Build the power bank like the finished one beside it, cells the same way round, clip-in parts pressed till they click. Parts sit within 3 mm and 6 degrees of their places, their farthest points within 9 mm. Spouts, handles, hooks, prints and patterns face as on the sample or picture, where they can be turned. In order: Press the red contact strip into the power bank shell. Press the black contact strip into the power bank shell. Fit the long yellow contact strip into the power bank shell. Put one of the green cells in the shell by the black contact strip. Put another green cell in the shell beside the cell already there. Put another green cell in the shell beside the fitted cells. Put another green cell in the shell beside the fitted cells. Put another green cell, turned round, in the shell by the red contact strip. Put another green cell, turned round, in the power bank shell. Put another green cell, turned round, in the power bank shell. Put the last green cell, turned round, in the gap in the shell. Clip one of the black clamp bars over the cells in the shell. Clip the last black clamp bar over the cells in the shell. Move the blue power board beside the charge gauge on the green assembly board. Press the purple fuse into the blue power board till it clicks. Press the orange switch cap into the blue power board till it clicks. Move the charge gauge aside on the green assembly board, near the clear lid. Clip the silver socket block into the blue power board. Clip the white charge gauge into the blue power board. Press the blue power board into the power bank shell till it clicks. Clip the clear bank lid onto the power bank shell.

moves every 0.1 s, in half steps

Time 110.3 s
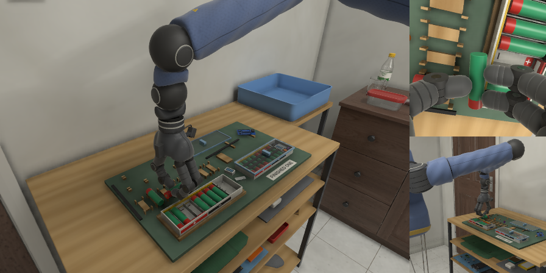C530 R484613376499600494583497445011t500482659i515515660m485515660e573486428

R517498480501406510500e508476498
R517496480499408511500
R519496479499408509500
R519496479497408509500
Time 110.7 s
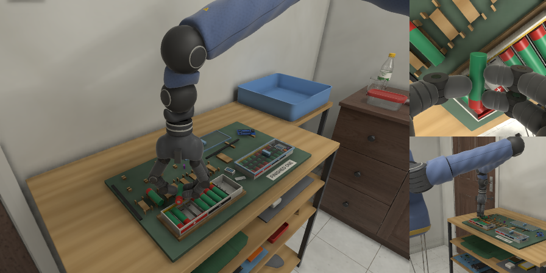C530 R488612372497600493600504509011t500482659i515515660m485515660e575480428

R520500477494410508500e513484500
R522502476494414508500
R518504478495428506500
R515510481495450504500
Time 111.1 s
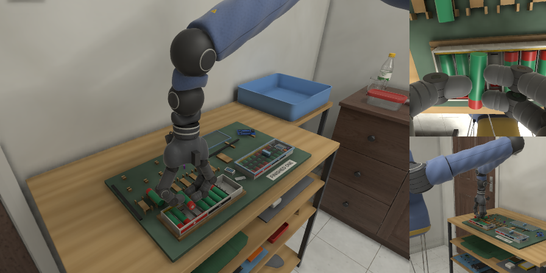C530 R492614368498599488579509561011t500482659i515515660m485515660e577477428

R507510489496470501500
R503504495
hold
hold
R501506496500498500500
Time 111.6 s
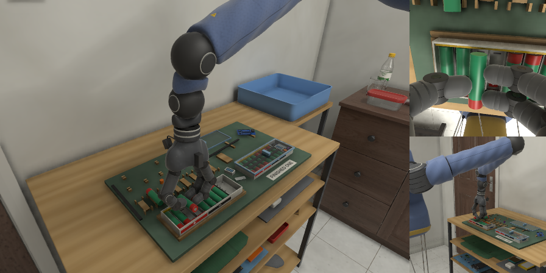C530 R492615367499599486573511567011t500482659i515515660m485515660e576478428

R501512496
R499512498
R498506501503500501500
R497504499t500506496i500496499m500496500
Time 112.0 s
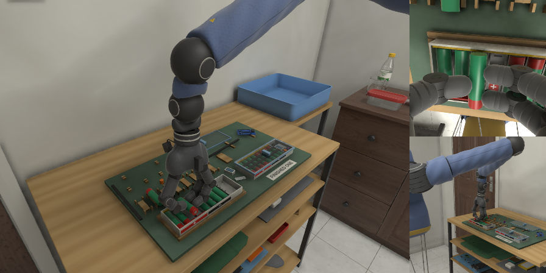C530 R492617367499599486573511568011t500482659i515515660m485515660e575479428

R501506496503498503500
R503508495506500506500
R503508495509500508500
R503506495509500508500
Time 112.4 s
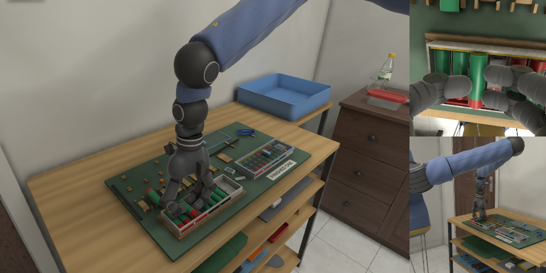C530 R492619367495599490572511569011t500482659i515515661m485515661e575480428

R501504496
R501502497503500503500
hold
hold
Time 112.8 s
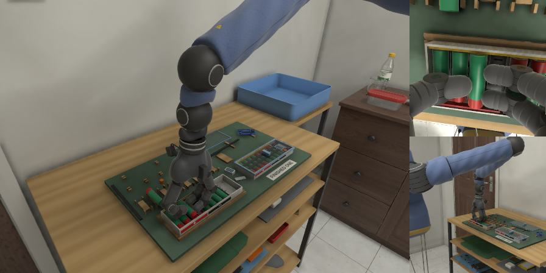C530 R492620367492599493572511569010t500482659i515515661m485515661e575480428

R499498496
hold
hold
hold
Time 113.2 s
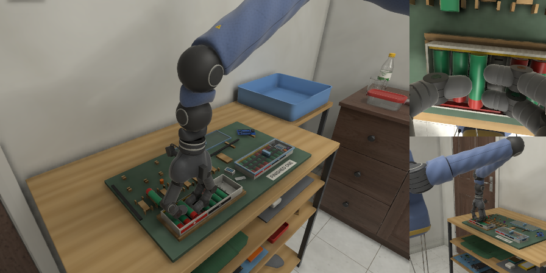C530 R492620367492599493572511569011t500482659i515515661m485515661e575480428

Rt500503498i500498499m500498499
Rt500501500i500499500m500499500
Rt500499500i500501500m500501500
Rt500497500i500503500m500503500
